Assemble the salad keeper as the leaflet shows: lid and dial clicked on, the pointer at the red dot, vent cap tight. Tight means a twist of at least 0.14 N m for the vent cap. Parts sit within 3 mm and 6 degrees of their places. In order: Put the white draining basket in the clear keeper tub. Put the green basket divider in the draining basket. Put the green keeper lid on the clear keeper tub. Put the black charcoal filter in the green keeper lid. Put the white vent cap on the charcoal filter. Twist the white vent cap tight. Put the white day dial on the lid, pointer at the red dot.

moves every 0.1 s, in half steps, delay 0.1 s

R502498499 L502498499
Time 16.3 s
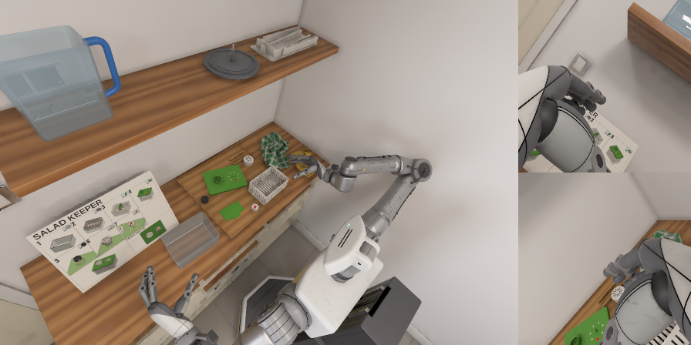C552 R569704422405531500504513599104t509490633i525612635m507613635r489613631e698681413 L467681296496515599597524500104t509510633i525388635m506387635r489387631e476762223

R502496499 L502496499
R502490499e500492500 L502490499e500492500
R504482499e500482500 L503480497e501484502
R504472499e500472500 L504472499e501474502
R502464499e500464500 L504466499e501468502
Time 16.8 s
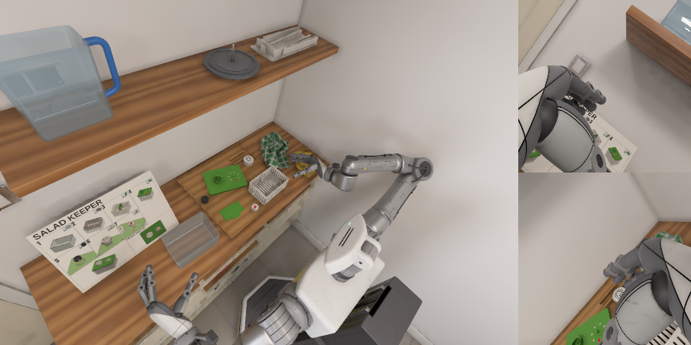C552 R569701422405531500504513599104t509490633i525612635m507613635r489613631e698679413 L467678296496515599597524500104t509510633i525388635m506387635r489387631e476760223

R502458499e499460498 L502458499e499458498
R502450499e500460500 L502448499e495448497
R503448500e500460500 L502448499e495448497
R503454500e500460500 L503454500e498456501
R503460497e500458500 L503458500e501462502
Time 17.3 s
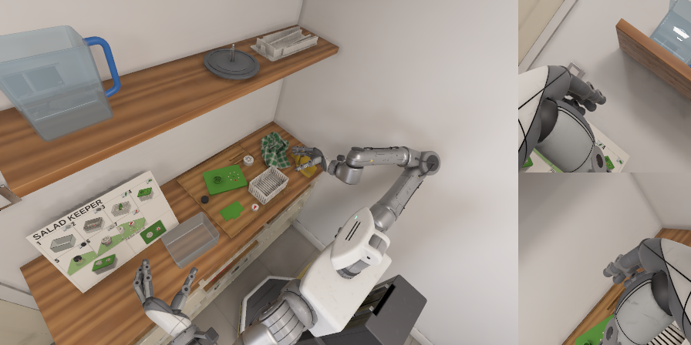C552 R569689422405531500504513599104t509490633i525612635m507613635r489613631e698669413 L467666296496516599597524500104t509510633i525388635m506387635r489387631e475747222

R503456497e500456500 L503456497e500458500
R502454499e500456500 L503456497e500458500
R502458499e500456500 L503458497e501460502
R502458499e500458500 L502458499e501460502
R503458500e500458500 L502458499e501460502
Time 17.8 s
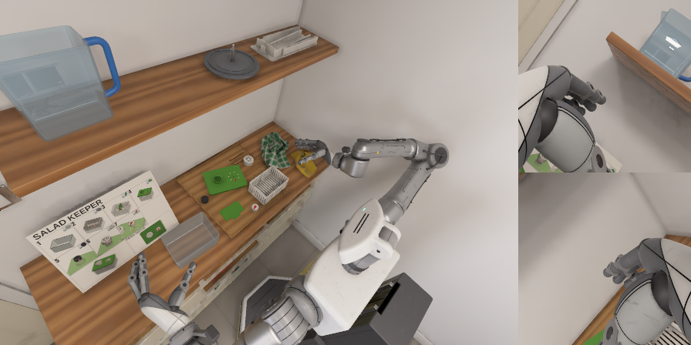C552 R568677422405531500504513599104t509490633i525612635m507613635r489613631e698657413 L467655296496515599597524500104t509510633i525388635m506387635r489387631e475736222

R503456500e500456500 L503456500e500458500
R503456497e500456500 L504454499e500456500
R503456497e500456500 L503456497e500458500
R502456499e500456500 L502456499e500460500
R502458499e500456500 L502458499e501460502
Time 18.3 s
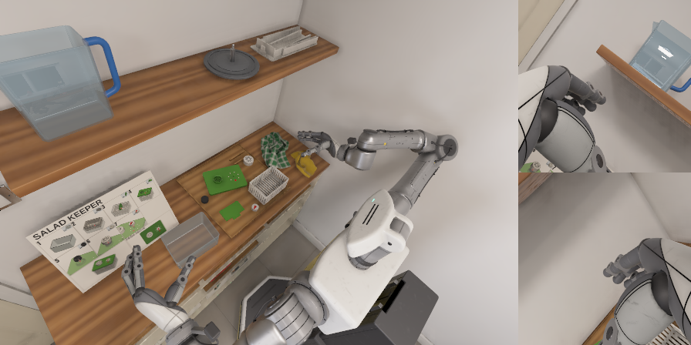C552 R569666422405531500504513599104t509490633i525612635m507613635r489613631e698646413 L467643296496516599597524500104t509510633i525388635m506387635r489387631e475724222

R502458499e500458500 L502458499e501460502
R504458499e500458500 L503460497e501462502
R504454499e500456500 L504456499e500458500
R503456497e498454501 L504454499e500456500
R502454499e498454501 L502454499e500456500
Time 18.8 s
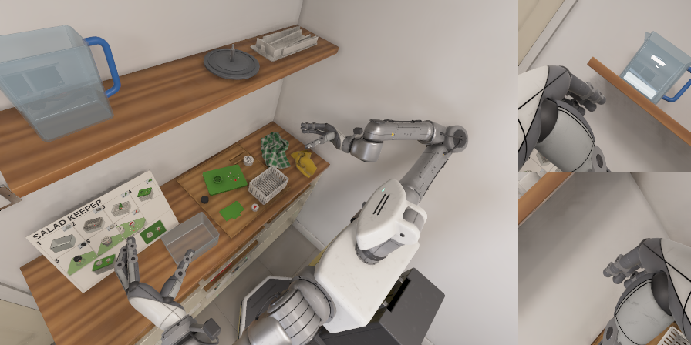C552 R569655422405531500504513599104t509490633i525612635m507613635r489613631e698634413 L467633296496515599597524500104t509510633i525388635m506387635r489387631e475713223

R502456499e500456500 L502456499e500458500
R502458499e500456500 L502456499e500458500
R502458499e500456500 L503456497e498458501
R504458499e500458500 L503458497e501462502
R504458499e500458500 L504460499e501462502
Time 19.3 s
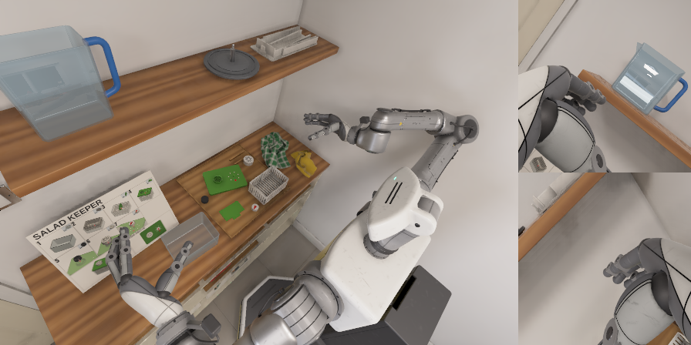C552 R568643422405531500504513599104t509490633i525612635m507613635r489613631e698623413 L467620296496516599597524500104t509510633i525388635m506387635r489387631e475702222

R503462497e500456500 L504462499e503466503
R502470499e497456500 L502468499e505474503
R502478499e498470501 L502478499e505482503
R502486499e500486500 L502488499e501490502
Re500496500
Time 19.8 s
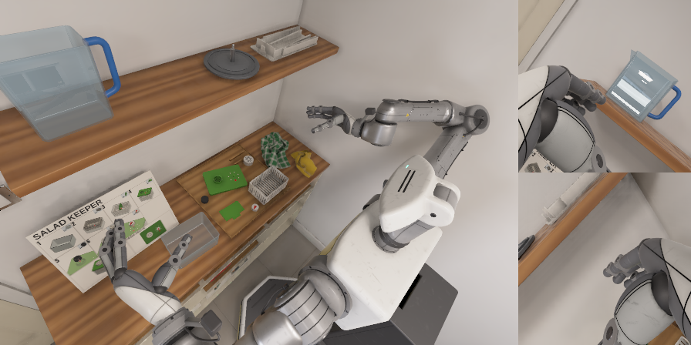C552 R568635422405531500504513599104t509490633i525612635m507613635r489613631e698612413 L467613296496515599597524500104t509510633i525388635m506387635r489387631e476694223

hold
R503498497
hold
hold
B502503501
B508512504
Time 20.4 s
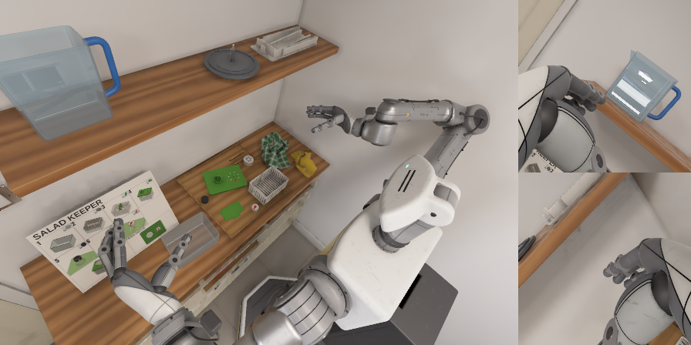C552 R568635422405531500504513599104t509490633i525612635m507613635r489613631e698612413 L467613296496515599597524501104t509510633i525388635m506387635r489387631e476693223

R499498498 B517525508
B524537511
B527542513
B527542513
B523535511
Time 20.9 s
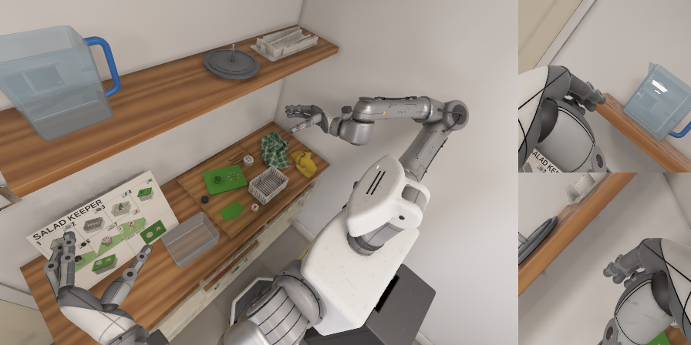C552 R548635418405531497501513599104t509490633i525612635m507613635r489613631e677611413 L450612289492516598597524504104t509510633i525388635m506387635r489387631e462694216

B515524507
B506510503
hold
hold
hold
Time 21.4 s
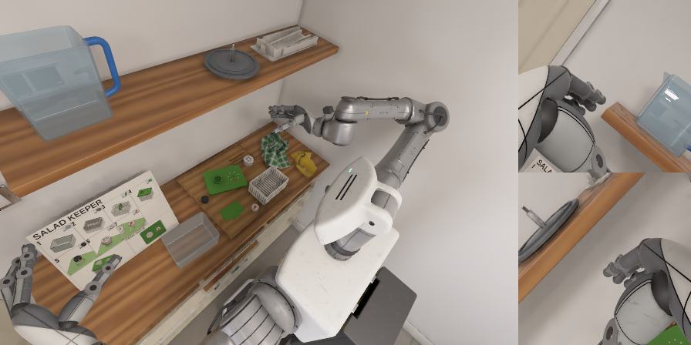C552 R533635415405530495499513599104t509490633i525612635m507613635r489613631e663615413 L439612283490516598597525506104t509510633i525388635m506387635r489387631e450692211

hold
hold
hold
hold
hold
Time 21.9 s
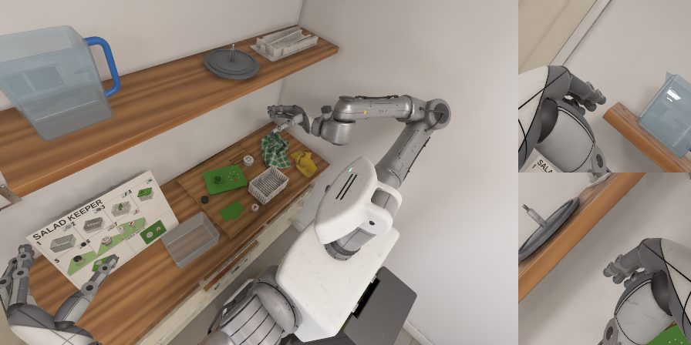C552 R531635414405531495499513599104t509490633i525612635m507613635r489613631e662612413 L436613283490515598597524506104t509510633i525388635m506387635r489387631e451693211

hold
E497503
E481518
E457541
E440557
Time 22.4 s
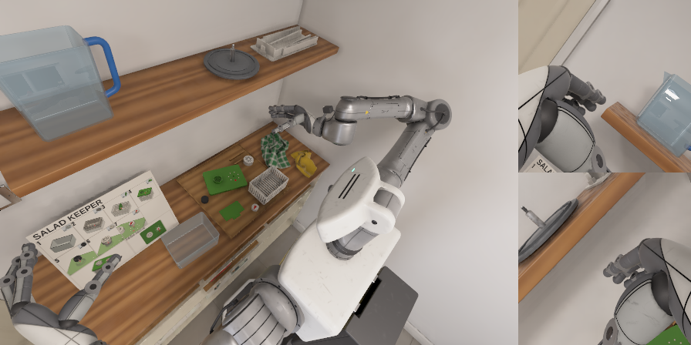C552 R532635415405531495499513599104t509490633i525612635m507613635r489613631e662612413 L437613283490516598597524506104t509510633i525388635m506387635r489387631e451693211

E443554
hold
hold
hold
hold
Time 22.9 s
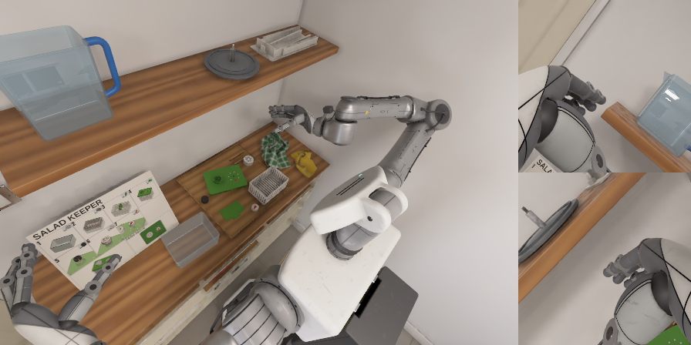C552 R532635415405531495499513599104t509490633i525612635m507613635r489613631e662612413 L438612283490515598597524506104t509510633i525388635m506387635r489387631e451693211

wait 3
Ri500501500
Rt499494498i500509496m500504498r500502499
Rt498483492i500519489m500512493r500509495
Rt497476486i500525483m500521486r500519488
Rt498477484i500522481m500526480r500526481
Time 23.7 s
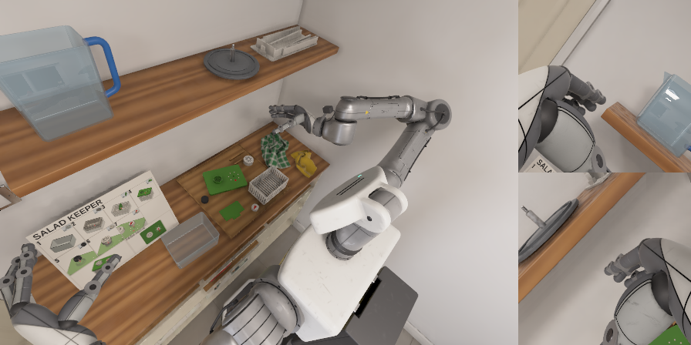C552 R532635415405531495499513599104t508487632i525615634m507615634r489614631e662612413 L437612283490515598597524506104t509510633i525388635m506387635r489387631e451693211

Rm500517485r500518485
Ri500506492m500509491r500508492
Ri500502497r500505495
hold
hold
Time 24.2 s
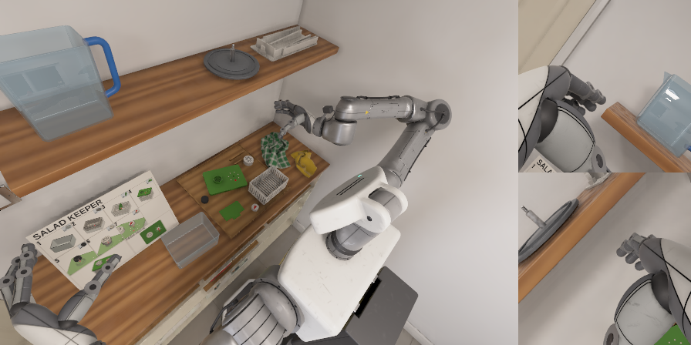C552 R532635415405531495499513599104t506461615i525642612m507642613r488641611e662612413 L437612283490515598597524506104t509510633i525388635m506387635r489387631e451693211

R505500506492504504500
R511504521478512508500r500500499
R518512539462520516500
R524520557445530526500
R533532571428540530500e519556508
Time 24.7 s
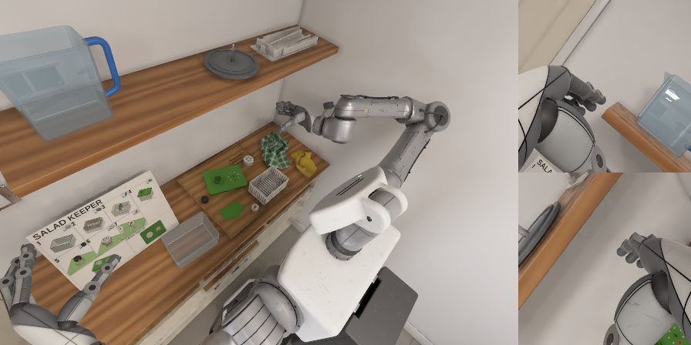C552 R534636419403524498505528596104t506461615i525642612m507642613r488643608e664616413 L437613283490515598597524506104t509510633i525388635m506387635r489387631e451693211

R542548580416550536500e523570510
R548568585404558542500e519580508
R552590583396564543500e516588505
R553612572387570541500e512594504
R551630555383574541500e509598502
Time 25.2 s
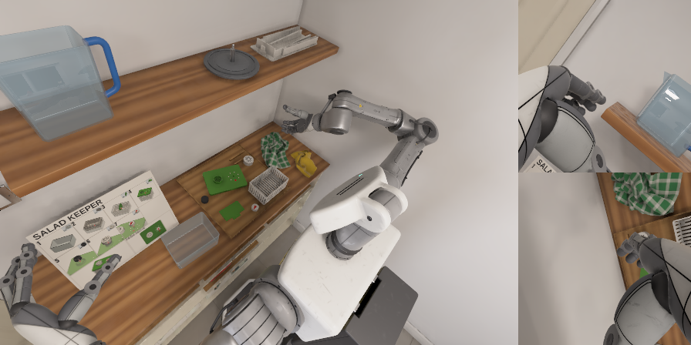C552 R545651443407502536516592535104t506461615i525642612m507642613r488643608e669637415 L437612283490516598597524506104t509510633i525388635m506387635r489387631e451693211

R544642534382576535500e504602498
R537650511382576528500e495604496
R525648487384574522500e489598494
R516642467392570515500e483596492
R506624454400562508500e479586491
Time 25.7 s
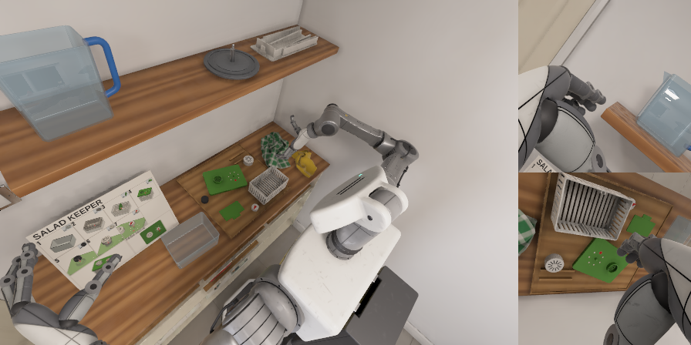C552 R557692451444543570472570434104t506461615i525642612m507642613r488643608e669665414 L438613283490516598597524506104t509510633i525388635m506387635r489387631e451693211

R499606446409554503500e477578490
R494586445423544498500e477566490
R494566449437534497500e480554490
R493546459454524497500
R496528472471514498500
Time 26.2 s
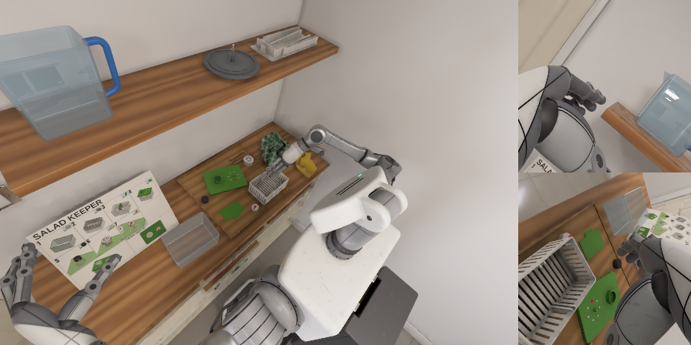C552 R557721437470588537435509425104t506461615i525642612m507642613r488643608e664685411 L437612283490516598597524506104t509510633i525388635m506387635r489387631e451693211

R498510486487506497500
hold
hold
hold
hold
hold
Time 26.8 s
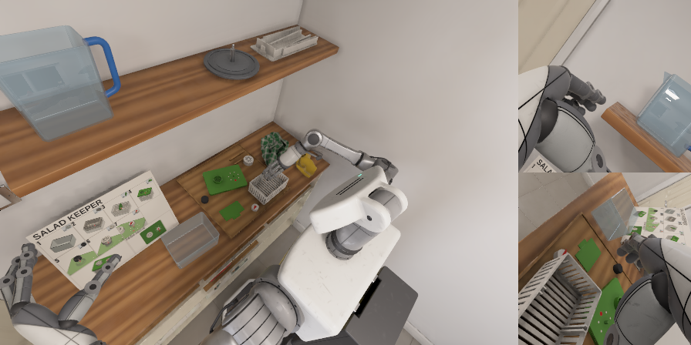C552 R556725433474593526430500429104t506461615i525642612m507642613r488643608e663688411 L437612283490516598597524506104t509510633i525388635m506387635r489387631e451693211

R502498497
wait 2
R501500498r500500501
R494514498t500502501i500496504m500496504r500496504
R485532496t501506504i500493507m500492507r500492507
R482554497t501508507i500490509m500490509r500490509
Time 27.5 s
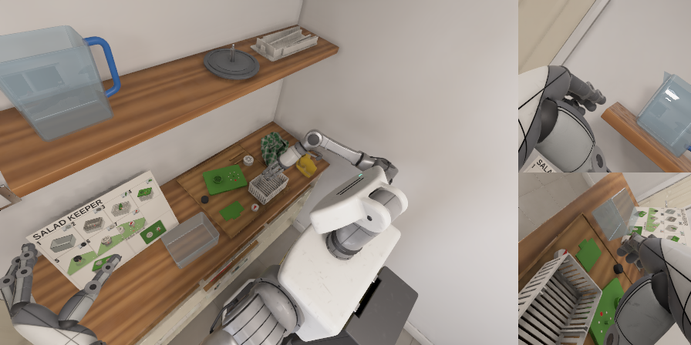C552 R556726432474593526430500429104t506461615i525641613m507642613r489643609e663688410 L438612283490515598597524506104t509510633i525388635m506387635r489387631e451693211

R482570497t501511509i500489509m500489509r500489509
R488572496t501512508i500489509m500489509r500489509
R495564496499498502500t501511506i500489509m500489509r500489509
R501552496t501509504i500490507m500495504r500490507
R502540497502500501500i500495503m500495503r500496503
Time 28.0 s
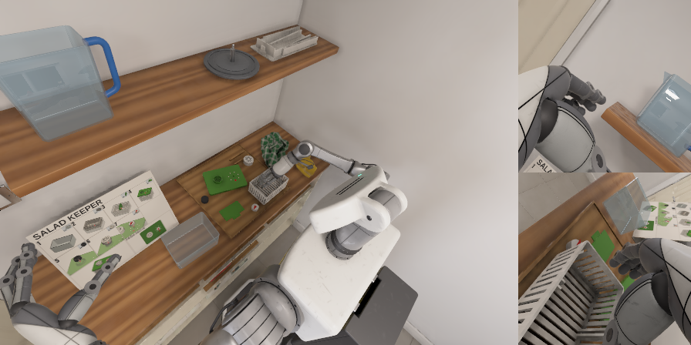C552 R552742432474593526430500429104t507475625i525627626m507627627r489628622e658698408 L437612283490516598597524506104t509510633i525388635m506387635r489387631e451693211

R501532498i500497502m500496502r500497502
R503532500t499494497i500497501m500497501e493522487
R501532498t499505502i500491503m500494502
R501532498t500500499i500499500m500500501
R501528498t500501500i500503499m500501500
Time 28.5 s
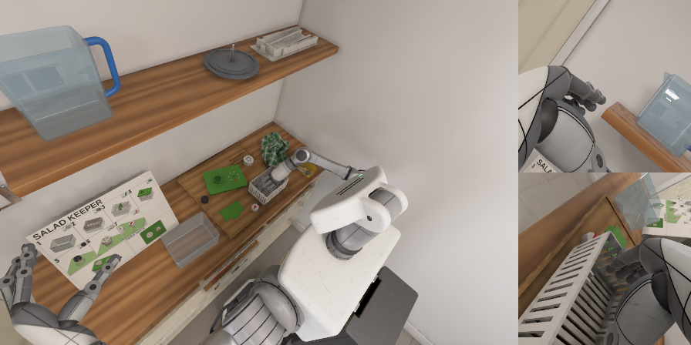C552 R552754432473593526430500428104t508480628i525616632m506618631r489620628e657703404 L437613283490516598597524506104t509510633i525388635m506387635r489387631e451693211

R503524500t500501500
R503514500t500501501
R501504498
hold
hold
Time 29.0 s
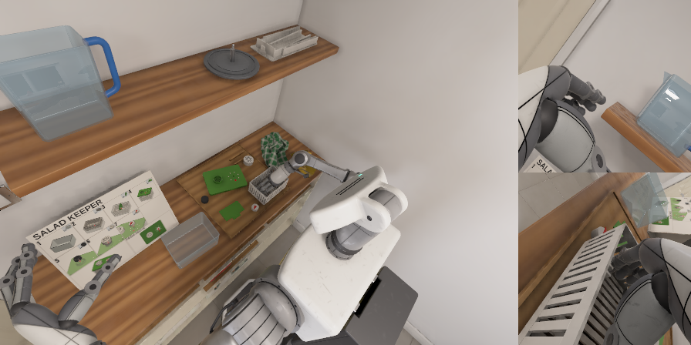C552 R552759432473593526430500428104t508483629i525619631m506619632r489620628e656706402 L437612283490516598597524506104t509510633i525388635m506387635r489387631e451693211

R501500498t500498499i500502499m500502499r500502498
Rt499494497i500506496m500505496r500506496
Rt499491496i500509494m500509494r500508494
Rt499488495i500510492m500510492r500508494
Rt499490493i500511491m500511491r500507494
Rt499490492i500508493m500508494r500508493
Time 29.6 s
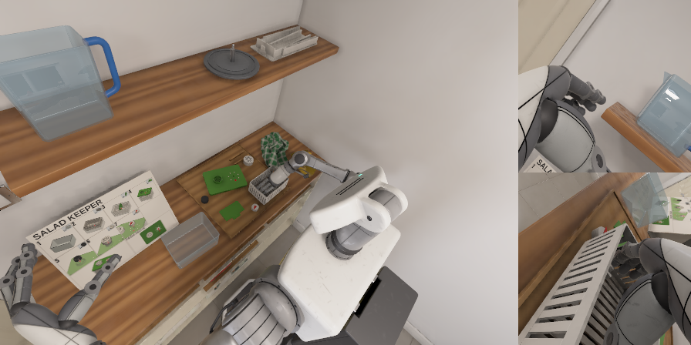C552 R552759432473593526430500428104t507476627i525629624m507625626r489628621e656706402 L437612283490515598597524506104t509510633i525388635m506387635r489387631e451693211

R503496500t499489490m500512493r500507494
Rt499487488m500516492
Rt499484487i500502499m500517491r500504497
Rt498481485i500502499m499518490r500504498
Rt498479483m499519489
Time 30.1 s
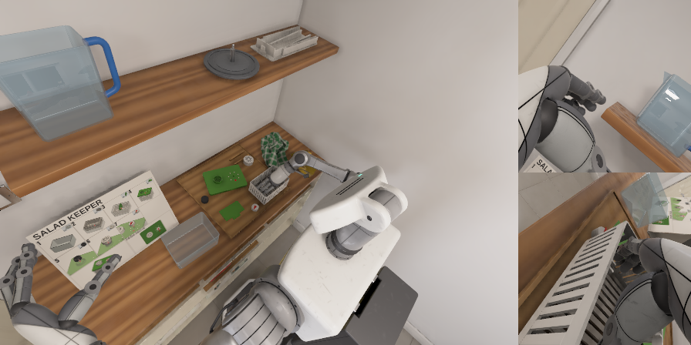C552 R552759432473593526430500428104t508479626i525635618m507627623r489635616e656705402 L437612283490515598597524506104t509510633i525388635m506387635r489387631e451693211

R501494498t498476481m499520488r500504498
R501476498t498474479m499521488
R500456497t498472477m499523487
R491442488t497470475m499524486
R479436478t497468473m498525484r499504497
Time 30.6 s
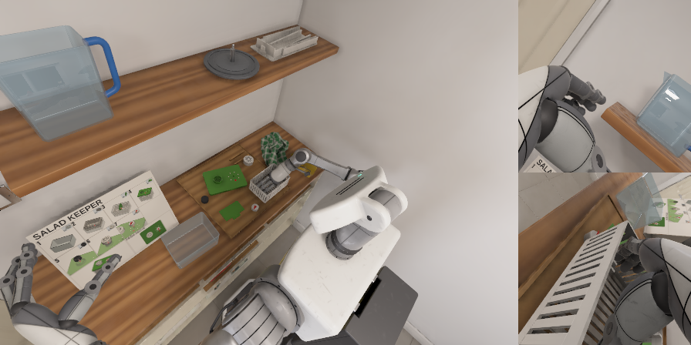C552 R551753431473593526430500428104t508479626i525635618m507628622r489635616e657703404 L437612283490515598597524506104t509510633i525388635m506387635r489387631e451693211

R461434462500502500500m498527484
R446440446m498528482r499505497
R433448436499502502500m498529481e452512529
R430458430499502502500t497468472m498530480e439522526
R428466429499502502500m498531479r500505497
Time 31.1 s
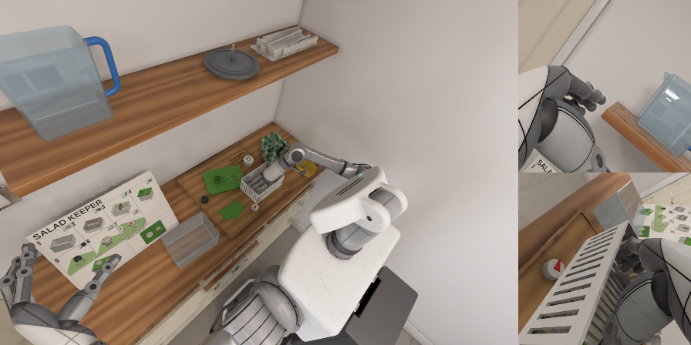C552 R540739421474593527429500430104t508479626i525636618m507629622r488635616e651701411 L437612283490516598597524506104t509510633i525388635m506387635r489387631e451693211

R428470429499502502500t497467471m498531479
R428476429m498531479r500505496
R427480428499502502500m498532479
R427484428m498532478r500506496
R426484425t497466470
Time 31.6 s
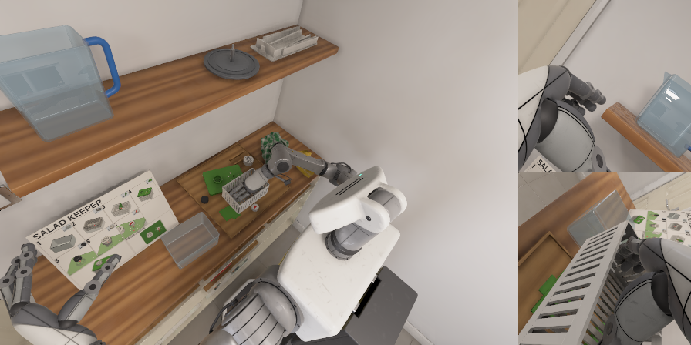C552 R517732400474593528427500432104t508480627i525636618m507630622r489636615e629708417 L437612283490516598597524506104t509510633i525388635m506387635r489387631e451693211

R426486425500502500500
R428490426i500499500
R428492426499502502500t497465469m498531478
R428492426
R427494428t497465468
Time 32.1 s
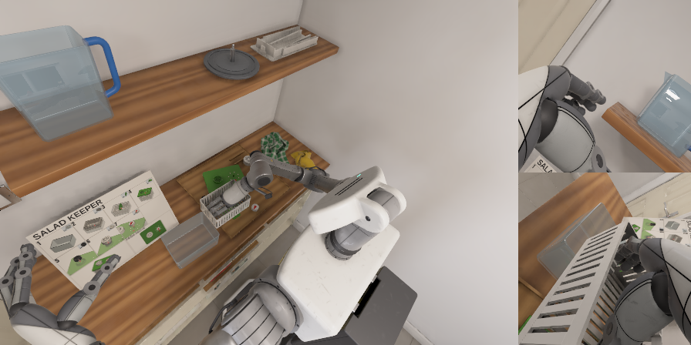C552 R499730382475593528426501433104t508480627i525635618m507631622r489636615e600716415 L437613283490516598597524506104t509510633i525388635m506387635r489387631e451693211

R427498428499502502500t497465468m498532478
R428500426t497465467e407508461
R430500428500502503500e412502460
R430502430t497464466m497531477e419502455
R435506434499502502500t497464466e427502454
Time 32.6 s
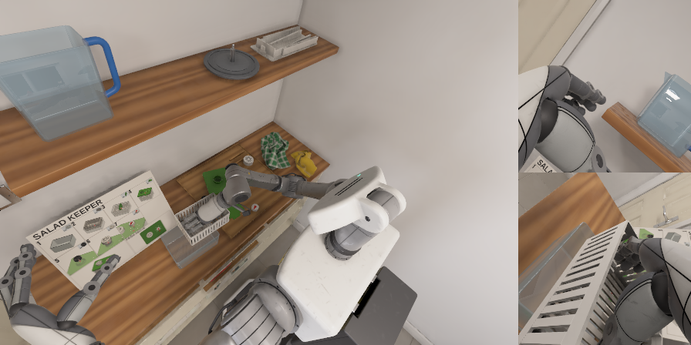C552 R476730360476593529424501435104t508480627i525635618m507631623r489636615e573719405 L437613283490516598597524506104t509510633i525388635m506387635r489387631e451693211

R451506449t497464466
R467504467t497464466
R487502485t497464466
Rt497464466r501505497
Rt497464466
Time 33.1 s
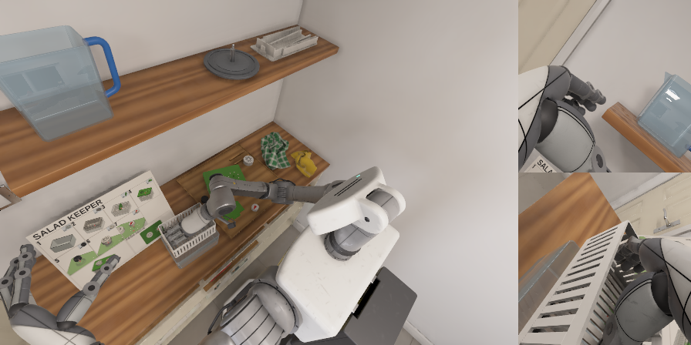C552 R465731350476593529424500435104t508480627i525635618m506631623r488637615e560720396 L437613283490515598597524506104t509510633i525388635m506387635r489387631e450692211

Rt497464466
Rt497464466
Rt497464466
R503510500t497464466
R503528502502500501500t497464466m497530477
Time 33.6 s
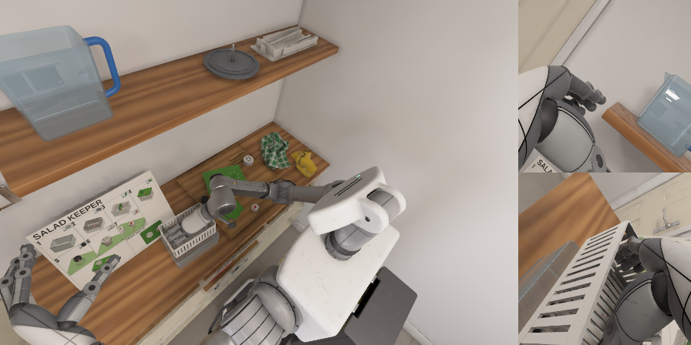C552 R465732350476593528424500435104t508480627i525635618m507631623r488637615e560720396 L437613283490515598597524506104t509510633i525388635m506387635r489387631e451693211

R505546504t497464466m497530477
R504558501t497464466m497530478
R504564498t497464466
R503564500t497464466e523516490
R503562500t497464466e521512493
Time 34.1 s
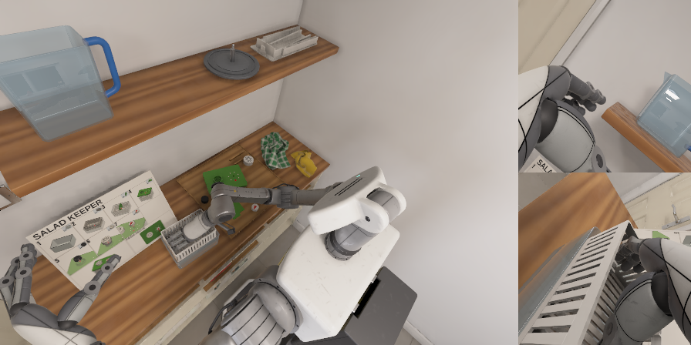C552 R465744351476593529424500435104t508480627i525635618m506631622r488636615e566724393 L437613283490516598597524506104t509510633i525388635m506387635r489387631e450693211

R504556501t497464467r501506496
R504546501t497464467
R504532501t497464467m497531478
R503524500t497464467
R503518500t497464466
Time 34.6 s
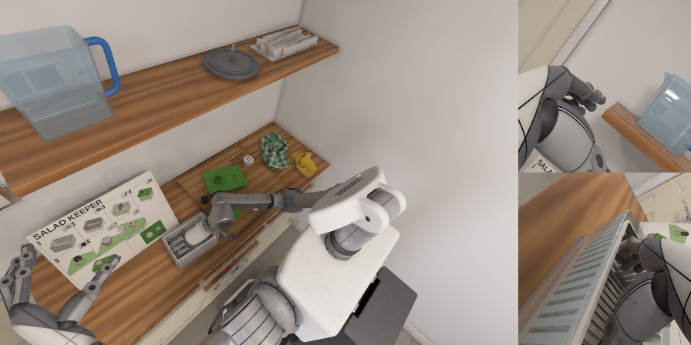C552 R465759351476593529424500435104t508480627i525635618m507631622r488636615e571728391 L437613283490515598597524506104t509510633i525388635m506387635r489387631e451693211

R503512500t497464466
R504508501t497464466
Rt497464466
Rt497464467m499531478
Rt497464467
Rt498482491i500498502m501507498r501498502
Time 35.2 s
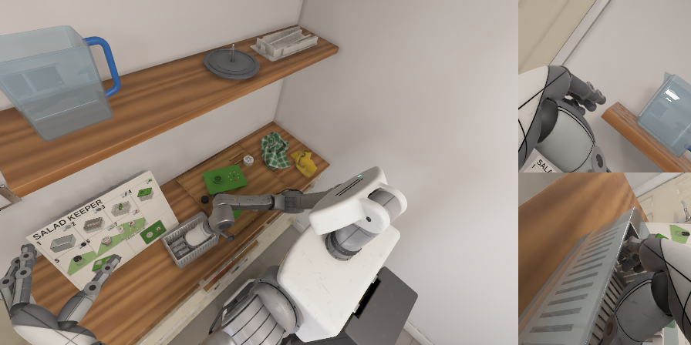C552 R465761350474592528424499435104t508480627i525635618m505631622r488637615e573728390 L437613283490515598597524506104t509510633i525388635m506387635r489387631e451693211

Rt499493498i500495505m501497503r500493506
R503508502t500499500i500492508m501493507r500490508
Rt500502500i500490508m501491507r500488509
R503490502i500489508m501496503r500489507
R503464500i500494504m500495503r500495504
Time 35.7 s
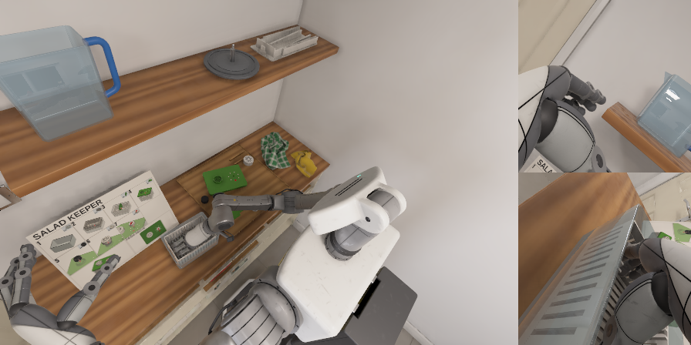C552 R465762351475593529424500435104t508480627i525626627m506623630r489625624e573729390 L437613283490515598597524506104t509510633i525388635m506387635r489387631e451693211

R504446498t500502500i500495503r500497502e480486512
R504440498t499496498i500495502m500496501e476482514
R502438501t499511503i500487504m500493501e476482514
R503438502t500501500i500499500m501500500e476484512
R509432512496504502500t500501500i500503499m500502500e486486515
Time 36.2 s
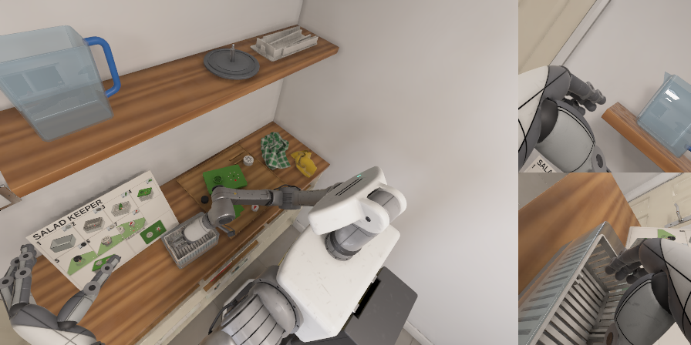C552 R465748351475592529424500435104t508486630i525613633m506616632r489620627e569725393 L437613283490515598597524506104t509510633i525388635m506387635r489387631e451693211

R518424526490510503500t499504501i500503499m500501500e500488520
R529420545486516505500t500516504i500494502m500496501e516490525
R539426558484518508500t500499500i500502500m500501500e534496529
R545436570483518509500t499493498i500504499e548498530
R550446576483518509500e559500528
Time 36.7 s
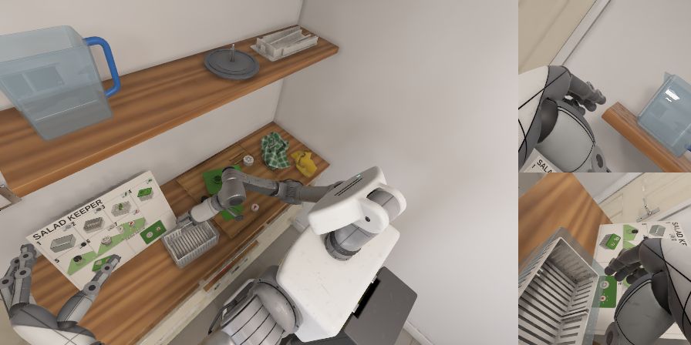C552 R472728361473594521417489445104t509491632i525616632m507617632r489620627e571723399 L437613283490515598597524506104t509510633i525388635m506387635r489387631e451693211

R552456580481520511500e567502524
R552464583481520511500e573508516
R553470584483520512500e571524487
R557474587485520513500e573526478
R557482590485520513500
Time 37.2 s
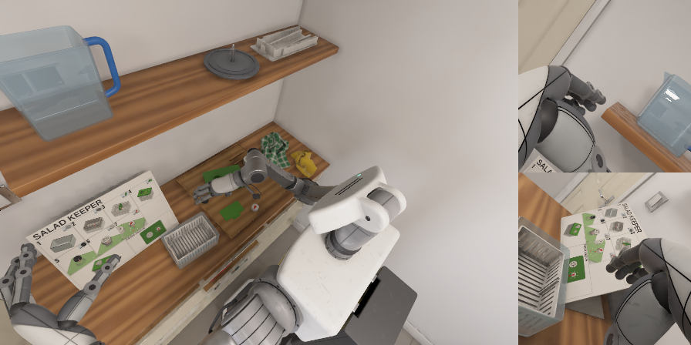C552 R485718382466593510411471464104t508484629i525619631m507619632r489620627e590725402 L437613283490515598597524506104t509510633i525388635m506387635r489387631e451693211

R559486591486520515500
R559490591486522515500
R559494591486522515500
R559498591487522517500
R558502588488522519500e569506473
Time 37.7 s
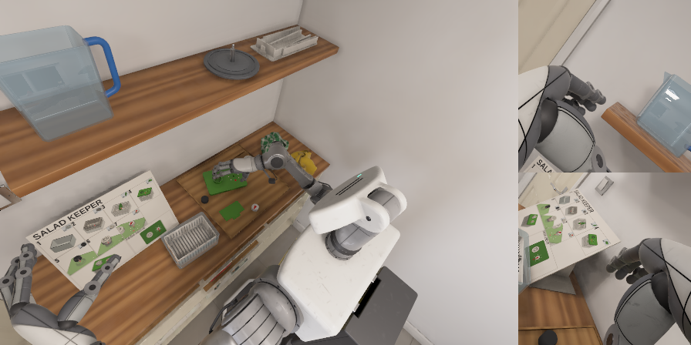C552 R498714404456590505411457483104t508484629i525619631m507619632r489620628e611729399 L437612283490515598597524506104t509510633i525388635m506387635r489387631e451693211

R557504587490522520500
R556508584490522520500
R547512570491520518500
R533512549495516514500
R519510528497510508500
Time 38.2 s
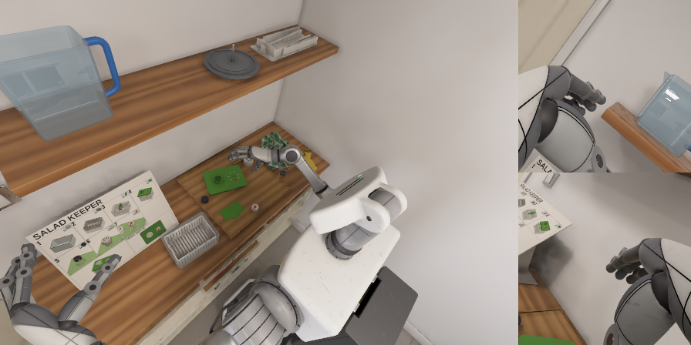C552 R512715427441580506420441506104t508484629i525619631m506619632r489620628e626731390 L437612283490515598597524506104t509510633i525388635m506387635r489387631e451693211

hold
hold
hold
hold
R503498500500500503500
R498492493501500506500e501500498
